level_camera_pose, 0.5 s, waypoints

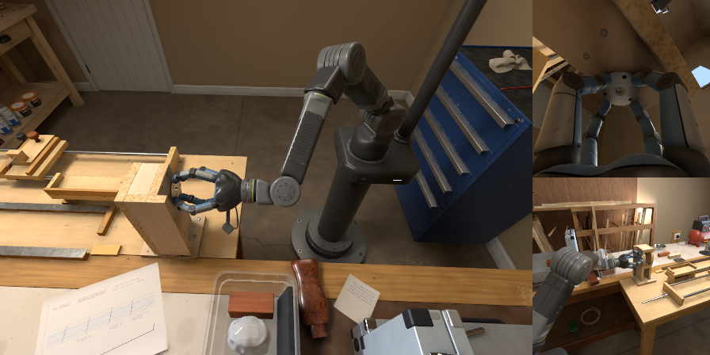R -202 495 381, -100 1 4, -1 -100 0, 47, tips 0 -30 146, 31 -1 145, -1 32 145, -34 -1 146. Camera 1560, 1 76 65, 100 -1 0
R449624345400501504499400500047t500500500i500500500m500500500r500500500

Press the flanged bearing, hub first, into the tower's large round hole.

R450624346400500503500400500032t500514495i480500492m501481493r523501492
